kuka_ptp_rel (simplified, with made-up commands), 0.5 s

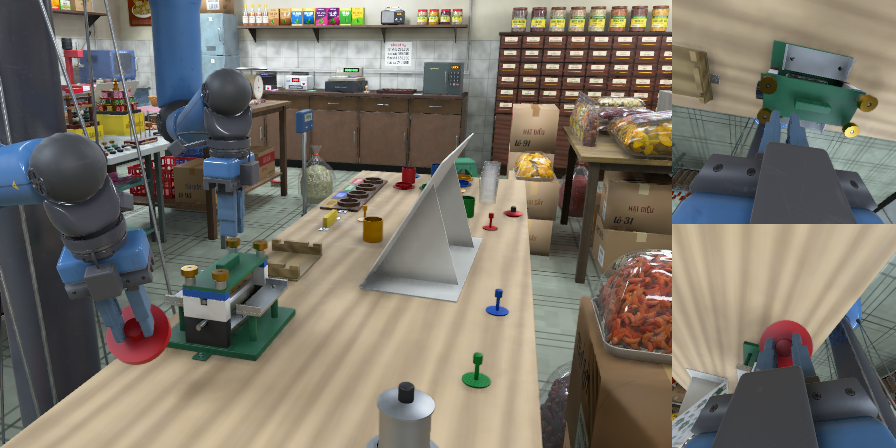R joints 9 -5 105 17 -105 42, 397 -202 939, -3 29 -96, -74 -64 -18, 24. L joints -30 -11 122 0 -112 46, 318 76 987, -2 0 -100, 27 -96 -1, 14. Torso joints 830. Base. Camera 972 -647 1273, -51 82 -28, 85 53 1

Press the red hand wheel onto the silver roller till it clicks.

R: PTP_REL {A1 3.78, A2 5.04, A3 -14.88, A4 13.09, A5 -2.42, A6 6.90}
R: GRIP(0.0)
